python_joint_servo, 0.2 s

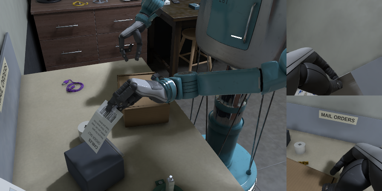R joints 23 47 -42 129 15 -69 93, 450 -164 151, 22 49 -84, 92 -39 1, 12, tips 15 28 125, 15 66 126, 6 43 74. L joints 53 23 -74 72 -54 -49 126, 687 119 189, 84 -17 -51, -53 -17 -83, 0, tips 16 -44 123, 16 -55 124, 6 -45 63. Torso joints 380. Base. Camera 913 575 577, -47 -67 -57, -82 57 1
right.servo_j([0.408, 0.824, -0.732, 2.252, 0.260, -1.206, 1.630])
right.gripper.move(0.012)
right.move_thumb(0.015, 0.028, 0.125)
right.move_index(0.015, 0.066, 0.126)
right.move_middle(0.006, 0.043, 0.074)
left.servo_j([0.927, 0.394, -1.284, 1.251, -0.951, -0.852, 2.197])
left.gripper.move(0.000)
left.move_thumb(0.016, -0.044, 0.123)
left.move_index(0.016, -0.055, 0.124)
left.move_middle(0.006, -0.045, 0.063)
torso.move(0.380)
base.move(0.000, 0.000, 0.000)

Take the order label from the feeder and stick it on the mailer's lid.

right.move_thumb(0.015, 0.027, 0.125)
right.move_middle(0.006, 0.043, 0.075)
left.servo_j([0.898, 0.419, -1.292, 1.335, -0.958, -0.860, 2.176])
left.move_thumb(0.016, -0.052, 0.121)
left.move_index(0.018, -0.047, 0.121)
